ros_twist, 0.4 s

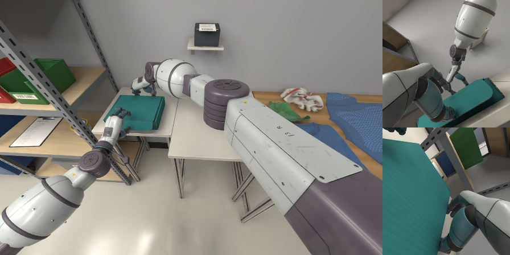R 970 288 59, 45 1 -89, 12 99 7, 76, tips 21 10 153, 29 106 154, 6 106 155. L 712 320 80, 84 -3 -54, -54 4 -84, 51, tips 21 -20 153, 30 -91 155, 5 -91 155. Base. Head 0 48. Camera 215 0 584, 67 0 -74, 0 -100 0

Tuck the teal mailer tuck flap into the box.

right_twist: {linear: {x: 0.000, y: 0.000, z: 0.000}, angular: {x: 0.00, y: 0.00, z: 0.00}}
right_gripper: {position: 0.077}
right_thumb: {thumb_x: 0.000, thumb_y: 0.000, thumb_z: 0.000}
right_index: {index_x: 0.001, index_y: 0.003, index_z: 0.000}
right_middle: {middle_x: 0.000, middle_y: 0.000, middle_z: 0.000}
left_twist: {linear: {x: 0.007, y: -0.002, z: 0.013}, angular: {x: 0.00, y: 0.00, z: 0.00}}
left_gripper: {position: 0.051}
left_thumb: {thumb_x: 0.000, thumb_y: -0.011, thumb_z: 0.002}
left_index: {index_x: 0.000, index_y: 0.000, index_z: 0.000}
left_middle: {middle_x: 0.000, middle_y: 0.000, middle_z: 0.000}
cmd_vel: {linear: {x: 0.000, y: 0.000}, angular: {z: 0.000}}
head: {pan: 0.00, tilt: 0.00}
